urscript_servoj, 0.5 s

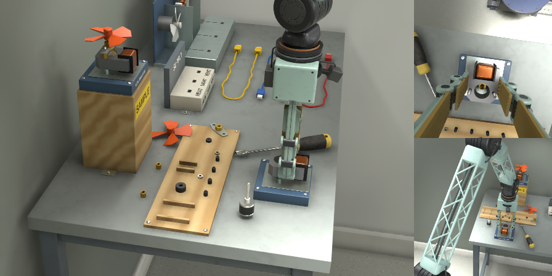R joints 23 34 114 0 32 158, 662 -266 71, -1 0 -100, 1 100 0, 59. Torso joints 145. Camera 623 938 841, 15 -84 -52, -98 -19 2
servoj([0.3967, 0.5953, 1.9931, -0.0047, 0.5576, 2.7552])
rq_move(170)
set_torso([0.145])

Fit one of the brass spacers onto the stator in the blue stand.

servoj([0.3970, 0.5983, 1.9984, -0.0030, 0.5449, 2.7532])
rq_move(151)
